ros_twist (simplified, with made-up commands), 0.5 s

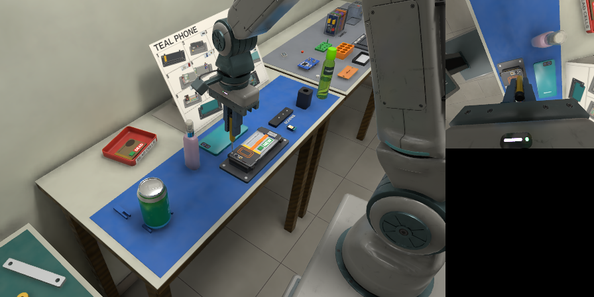R 450 -114 855, -1 1 -100, 97 -24 -1, 14. Base. Camera 120 431 1359, 41 -62 -67, -84 -55 0

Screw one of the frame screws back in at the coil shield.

twist: {linear: {x: -0.001, y: 0.000, z: -0.005}, angular: {x: 0.00, y: -0.01, z: 1.81}}
gripper: {position: 0.000}
cmd_vel: {linear: {x: 0.000, y: 0.000}, angular: {z: 0.000}}
